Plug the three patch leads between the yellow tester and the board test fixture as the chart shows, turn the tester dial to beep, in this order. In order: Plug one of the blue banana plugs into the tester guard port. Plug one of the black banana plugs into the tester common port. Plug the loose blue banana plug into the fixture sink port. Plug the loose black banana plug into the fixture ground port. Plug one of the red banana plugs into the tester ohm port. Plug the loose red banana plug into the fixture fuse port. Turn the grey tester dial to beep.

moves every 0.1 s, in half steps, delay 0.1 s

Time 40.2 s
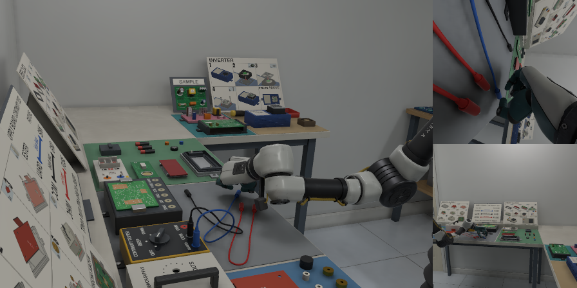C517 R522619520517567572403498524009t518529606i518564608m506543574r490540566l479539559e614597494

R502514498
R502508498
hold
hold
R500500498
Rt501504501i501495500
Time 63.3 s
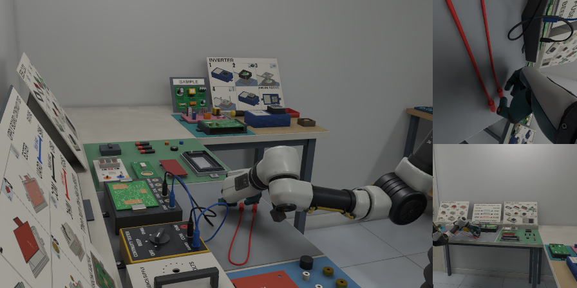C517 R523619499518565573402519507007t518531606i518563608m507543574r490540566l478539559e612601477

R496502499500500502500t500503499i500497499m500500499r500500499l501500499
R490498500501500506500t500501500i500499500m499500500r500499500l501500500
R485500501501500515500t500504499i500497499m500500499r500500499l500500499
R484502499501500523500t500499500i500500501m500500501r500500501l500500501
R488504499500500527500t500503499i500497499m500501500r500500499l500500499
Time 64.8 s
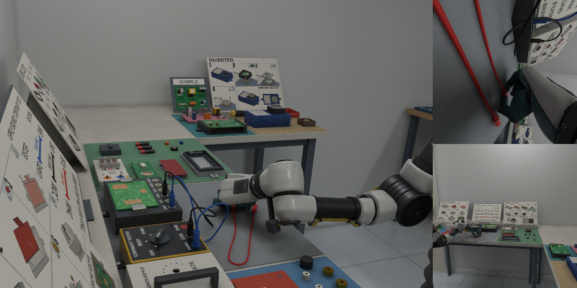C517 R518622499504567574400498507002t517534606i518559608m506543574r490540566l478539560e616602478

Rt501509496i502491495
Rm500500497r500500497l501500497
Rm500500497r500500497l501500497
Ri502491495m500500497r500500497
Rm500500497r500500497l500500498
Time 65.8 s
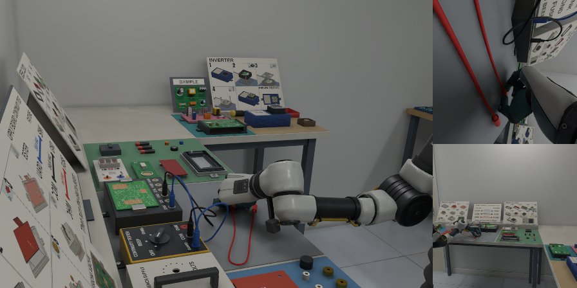C517 R518622499504567574400498507000t517535606i518558608m507543565r490540558l479540553e616602478

R502478498m500501498r499501499l500501499
R499452496496500501500i502491495
R491412484484502507500t501505498i501494497r500501499l500501499
R480386469471504512500t501503499i501496498m500501499r500501499
R470378450455506519500m500501500r500502499
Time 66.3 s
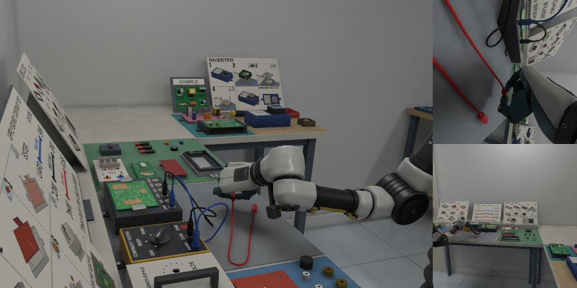C517 R517612498503571570400496508001t517535606i518558608m507544563r490542557l478541551e614601479

R462394440444506523500i501495497
R459412434437508525500
R460428432436510523500i501496498
R460440430434510520500
R460448430435510518500
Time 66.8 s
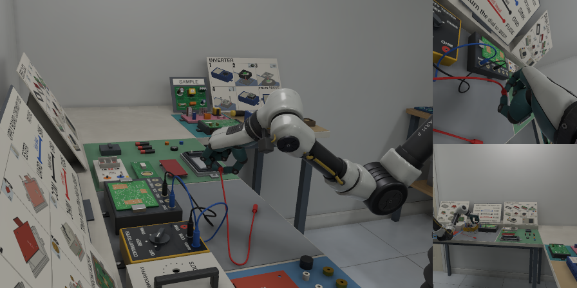C517 R507591482490595530403484519002t518535606i519558608m507545563r490543556l478542551e600595477

R462460430435510517500
R462468430433510516500
R462478428432510514500t500505498i501495497
R464492431432508512500t500506498i501494497
R464512429431508507500t500507497i501493496
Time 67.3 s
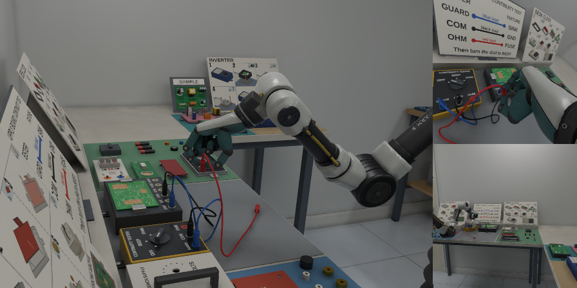C517 R496584463478595478408487536001t518535606i519558608m507545563r490543556l478542551e593590477

R467538434435508506500i501492495
R477574446448506503500t501508496i501491495
R486600462463504502500
R494588480481502502500t501509496i501490495
R499560494i502490495
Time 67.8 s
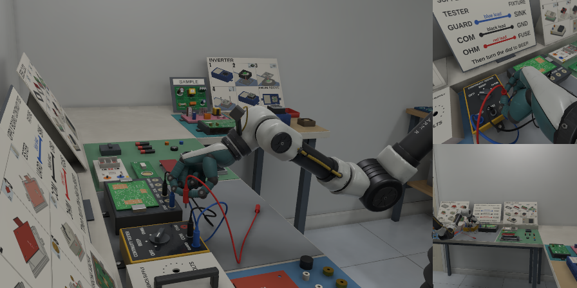C517 R489597449473577442410501543001t517535606i518558608m507545563r490543556l478542551e598593478

R502528498500500502500
Rt501506497i501493496
Rt501504498i501495497
R504498499
hold
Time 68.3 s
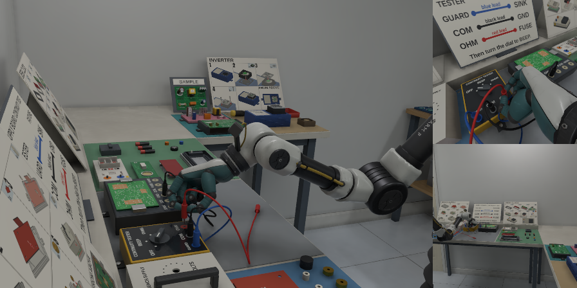C517 R489603449472576441410501543001t517535606i518558608m507545563r490543556l478542551e600595477

hold
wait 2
R502500500499500504500
R502504502497500505500
R502506502
R502504500
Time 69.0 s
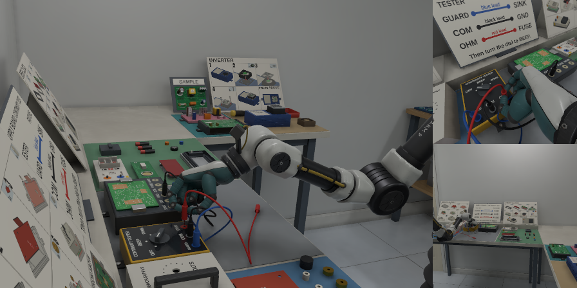C517 R489604449471574440410500543001t518535606i519558608m507545563r490543556l478542551e602595478

R502504498
R502506498
R502504498
R502506498
hold
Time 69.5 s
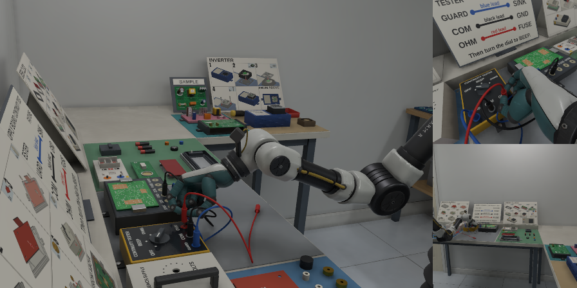C517 R489606449471574440410499543002t518535606i519557608m507545563r490543556l478542551e602596478

Rt500505498
Rt500507497i501494497
Ri501493497
Rt500508496i501492496
R502502498t501514493i503487492m500500501r500499501l500500501
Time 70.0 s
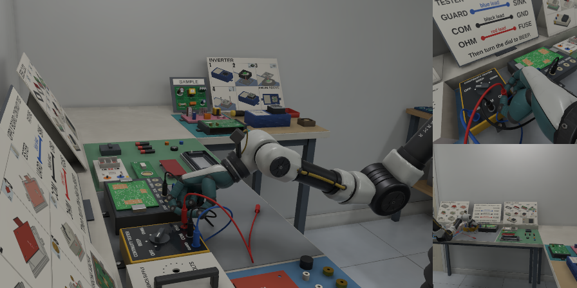C517 R489606449471574440410499543002t518535606i518557608m507545563r490543556l478542551e602596478

R502508498t503522487i505480486
R504514499502500500500t503524484i505478483
R504518501r500501499
R502518498502500502500m500500499l500500499
R502522500
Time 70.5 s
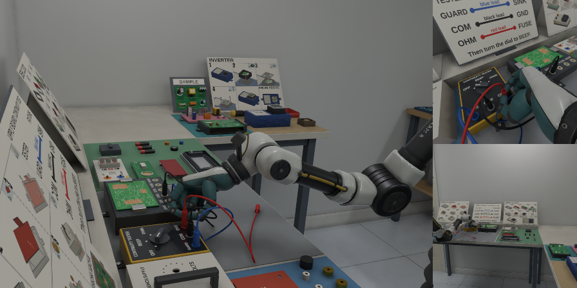C517 R489608449470574440410498543001t519535606i519557608m507545564r490543557l478542552e603596478

R502524498t502524484
R502526500
R502528498500500498500
R502522498502500500500
hold
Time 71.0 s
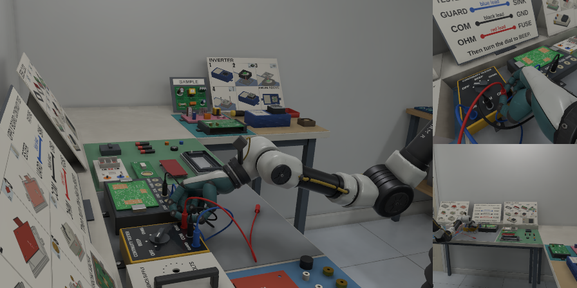C517 R489609449468573440410496543001t520535606i519557608m507545563r490543556l478542551e604597478

hold
R502512498i504478484
R502502498t500518489i503484489m500499502r500499502l501500501
R502498498t498505496i500497496m500499506r500497504l501499503
R502496498t498495501i499507500m500499510r500498508l501497506
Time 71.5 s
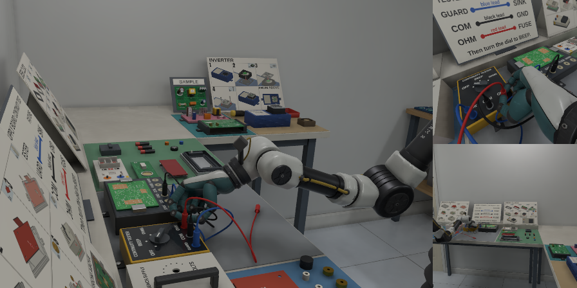C517 R489609449468574441410496543001t520535606i519557608m507544564r490543557l478541551e604597478

R502494498t498493502i499508500m500499509r500499505l501498507
R504490501t498492502i499509501
R508478508t499497500i499503501r500500502
R516466520506500499500l500500501
R532456542525498499500t500501499i500499500r500500502l500500501
